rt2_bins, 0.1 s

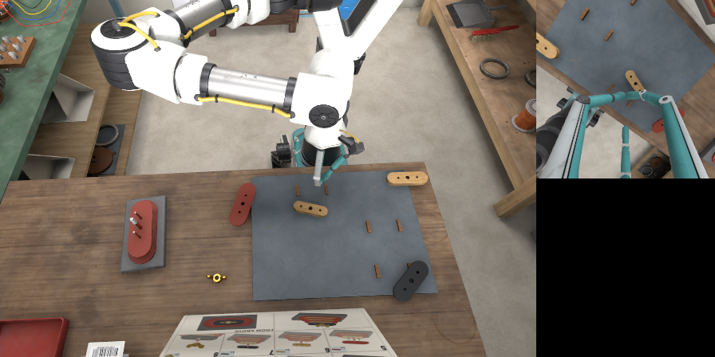R 420 -126 127, 13 3 -99, 12 -99 -2, 47, tips 0 -6 200, 6 4 200, -66 38 200. Base. Camera 800 -266 822, -49 1 -87, 8 100 -3

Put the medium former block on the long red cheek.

0 125 147 126 135 127 121 187 128 128 128 128 128 128 128 128 128 128 128 128
